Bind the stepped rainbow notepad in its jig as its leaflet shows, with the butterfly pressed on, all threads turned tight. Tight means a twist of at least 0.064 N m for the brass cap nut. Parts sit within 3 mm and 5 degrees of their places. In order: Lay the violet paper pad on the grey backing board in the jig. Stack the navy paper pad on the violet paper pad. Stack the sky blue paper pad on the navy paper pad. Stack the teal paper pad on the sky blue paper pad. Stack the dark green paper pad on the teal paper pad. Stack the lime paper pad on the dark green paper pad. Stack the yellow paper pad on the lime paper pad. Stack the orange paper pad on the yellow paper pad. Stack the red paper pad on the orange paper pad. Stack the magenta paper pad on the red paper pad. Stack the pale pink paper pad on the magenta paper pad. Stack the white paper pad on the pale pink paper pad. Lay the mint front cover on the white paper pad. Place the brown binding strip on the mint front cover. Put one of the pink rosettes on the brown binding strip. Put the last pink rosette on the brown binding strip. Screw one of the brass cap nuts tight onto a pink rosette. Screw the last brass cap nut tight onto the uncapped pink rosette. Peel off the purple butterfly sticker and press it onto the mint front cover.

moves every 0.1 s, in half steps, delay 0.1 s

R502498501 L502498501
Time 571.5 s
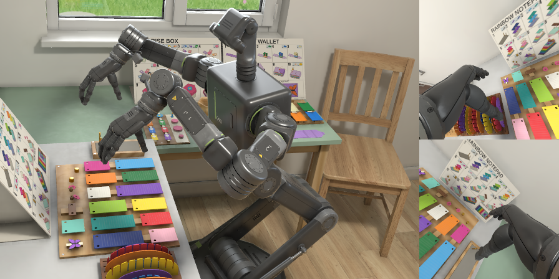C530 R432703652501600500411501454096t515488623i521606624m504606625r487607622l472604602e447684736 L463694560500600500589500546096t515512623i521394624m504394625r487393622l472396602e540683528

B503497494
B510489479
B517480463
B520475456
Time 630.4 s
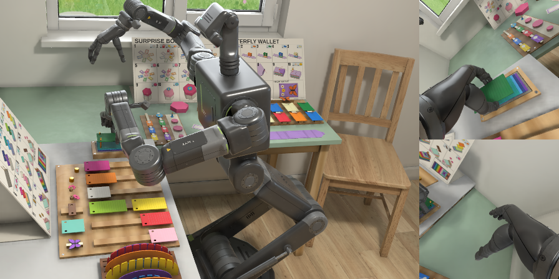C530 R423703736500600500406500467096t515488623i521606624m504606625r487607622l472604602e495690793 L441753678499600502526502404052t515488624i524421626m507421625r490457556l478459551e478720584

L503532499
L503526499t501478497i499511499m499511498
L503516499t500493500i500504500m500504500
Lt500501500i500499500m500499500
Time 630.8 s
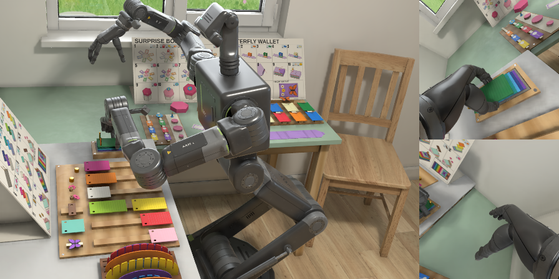C530 R423703736500600500406500467096t515488623i521606624m504606625r487607622l472604602e495690793 L441758678499600502526502404053t515489624i524421626m506420626r490457556l478459551e479724584

Lt500501500i500499500
Lt500501500i500498500m500498500
Lt500502500i500498500m500498500
Lt500505500i500494500m500494500r500501501l500501501
Li500494500m500493500r500500503l501502503
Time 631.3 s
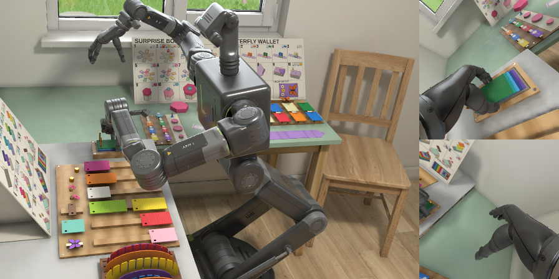C530 R423703736500600500406500467096t515488623i521606624m504606625r487607622l472604602e495690793 L441759678499600502526502404060t515492625i524417626m507417626r490457556l478459551e479724584

Lt500503500m500495500r500501504l501502505
Lt500501500r500502507l500501503
Lt500499500l500500502
Lr500500503l500500502
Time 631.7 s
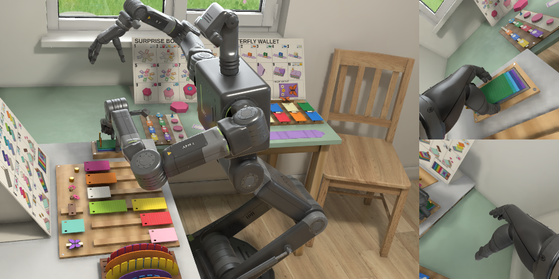C530 R423703736500600500406500467096t515488623i521606624m504606625r487607622l472604602e495690793 L441759678499600502526502404068t515495625i524413626m507412626r490459562l478461555e479724584

Lr500500502
Lr500500502
Ll500500502
Lr500501501
L503488499
L503470499l501500501
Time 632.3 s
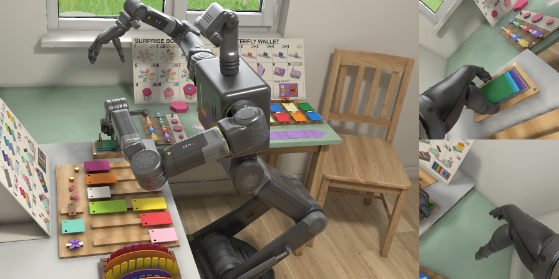C530 R423703736500600500406500467096t515488623i521606624m504606625r487607622l472604602e495690793 L441758678499600502526502404067t515494625i524413626m507412626r490460566l478461558e479723584

L503448491
L504428476
L508436448t500499500i500499500m500501500
L511466415t500491500i499503500m499505499r500500499l500500499
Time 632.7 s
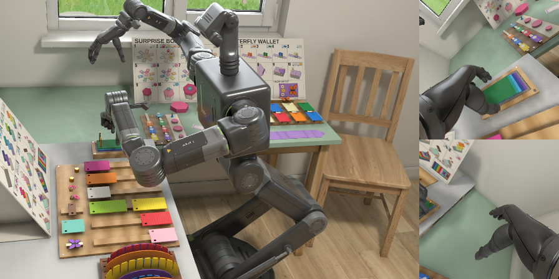C530 R423703736500600500406500467096t515488623i521606624m504606625r487607622l472604602e495690793 L441747675499600502526502404067t515494625i524413626m507412626r490460566l479461559e479718580

L514494393t500498500i500501500m500502500r500500501l500500501e540498416
L516506387t500493500i500503500m500504500r500499500l500500501e549502413
L515510389t500503500i500500499m500499500r500500501l500500501
L515514389499500497500
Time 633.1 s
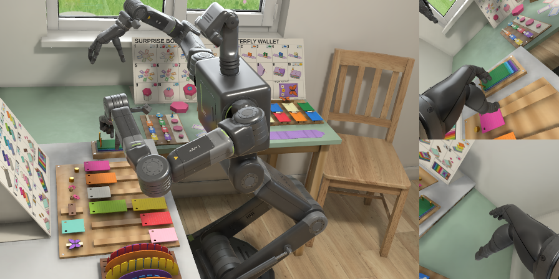C530 R423703735500600500406500467096t515488623i521606624m504606625r487607622l472604602e495690793 L444746653498600502526502404058t515489625i524415626m507416626r490460566l479461560e489719562

L515514389i500499500
L515512389
L514512388
L513512390
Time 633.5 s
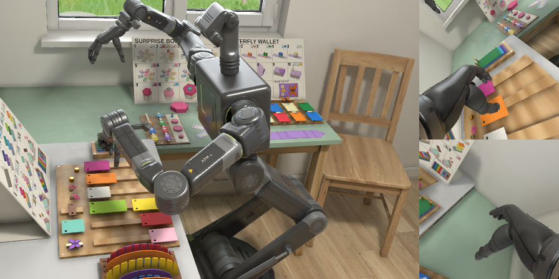C530 R423703736500600500406500467096t515488623i521606624m504606625r487607622l472604602e495690793 L447749630499600502526502404063t515492625i524414625m506414625r490460566l479461560e503720548

L515514389
L515514389e567488454
L515512391
L513512396
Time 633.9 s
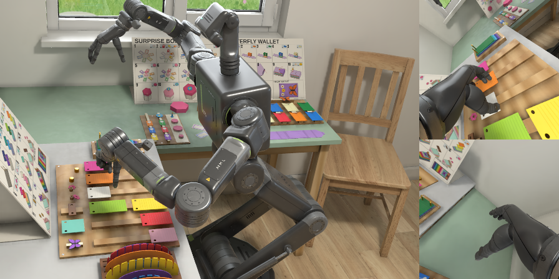C530 R423703735500600500406500467096t515488623i521606624m504606625r487607622l472604602e495690793 L450752604499600502526502404063t515492625i524414626m506414625r490460566l479461560e517718538

L512512411
L510508436
L505502461
L501500484
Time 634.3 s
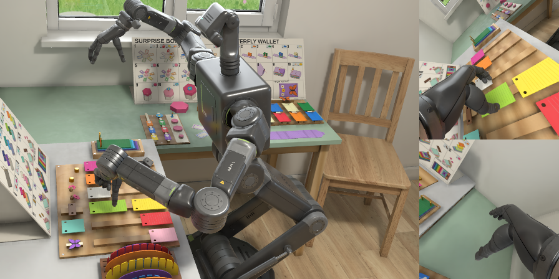C530 R423703735500600500406500467096t515488623i521606624m504606625r487607622l472604602e495690793 L452754589499600502526502404063t515492625i524414626m506414625r490460566l479461560e525718535

hold
hold
hold
L502514501
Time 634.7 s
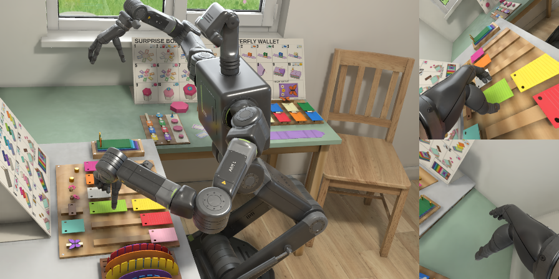C530 R423703736500600500406500467096t515488623i521606624m504606625r487607622l472604602e495690793 L452754589500600501526502404063t515492625i524414626m506414625r490460566l479461560e525718535

L502528501
L502530501
L500522500
L501516498
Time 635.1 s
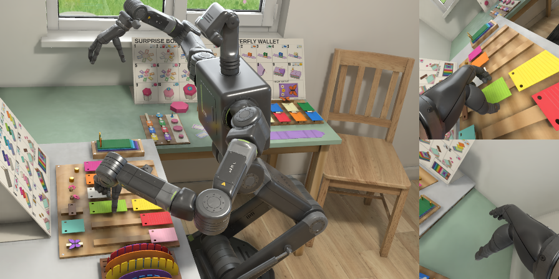C530 R423703735500600500406500467096t515488623i521606624m504606625r487607622l472604602e495690793 L451760589500600501526501404063t515492625i524414626m506414625r490460566l479461560e525720535

L501512498
L503506499
hold
hold
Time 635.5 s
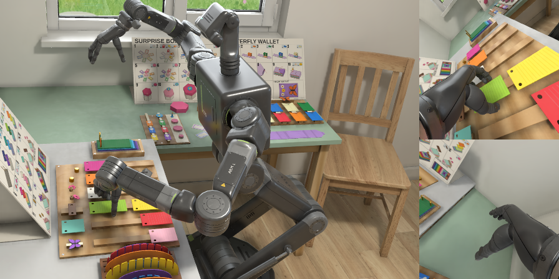C530 R423703735500600500406500467096t515488623i521606624m504606625r487607622l472604602e495690793 L452762589500600501526501404063t515492625i524414626m506414625r490460566l479461560e526721535

L501498498t500498500i500502500m500503500
Lt500495500i500508500m500505500
Li500510500m500505500
Lt500496500i500505500m500505500
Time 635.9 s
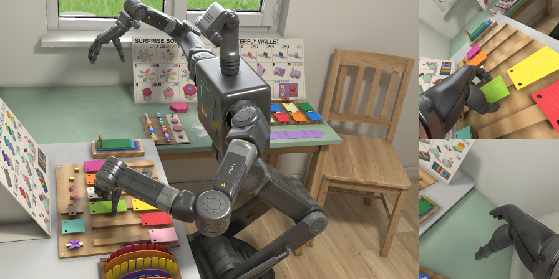C530 R423703736500600500406500467096t515488623i521606624m504606625r487607622l472604602e495690793 L452762589500600501526501404056t515490625i524419626m506418625r490460566l479461560e526721535

Lt500501500i500499500m500505500
Lt500494499i500503499m500502499r500500499
Lt501479497i499510498m500508498r500500497l500500498
Lt502466493i499516497m500513496l501500497
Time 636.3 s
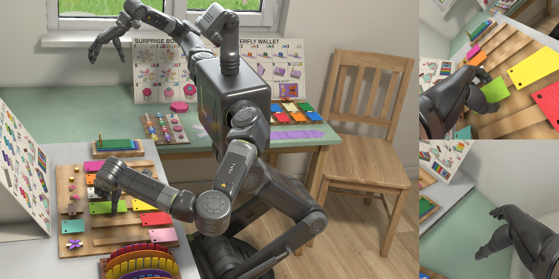C530 R423703736500600500406500467096t515488623i521606624m504606625r487607622l472604602e495690793 L452762589500600501526501404053t515488624i524421625m506420625r490460565l478461559e526721535

Lt503465492i498518497m500516496r500500497
Lt503464492i498519497m499518496r500500497l501499497
Li498520497r500500497
Lr500500497l500500498
